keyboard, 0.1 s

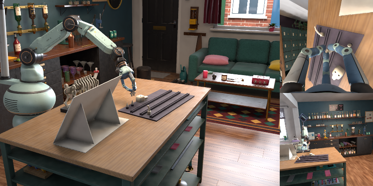R -44 541 1687, 40 74 -54, -43 67 61, 9, tips 0 -10 147, 12 6 147, -13 6 146. Base. Camera 683, 0 32 95, 100 0 0

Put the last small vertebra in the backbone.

> a23 r6 e4 x9
